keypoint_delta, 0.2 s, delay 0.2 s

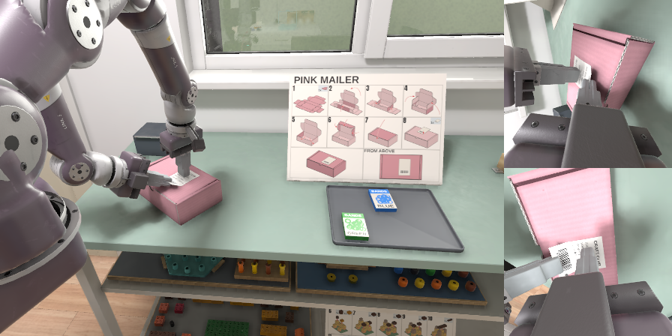R -196 442 719, -13 99 11, 70 1 72, 0. L -236 441 674, 57 57 59, -40 82 -41, 0. Base. Camera 524, -2 52 85, 100 4 0

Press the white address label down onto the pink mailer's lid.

R500509499499499501499499501 L500500500495508495503491504 B500500500
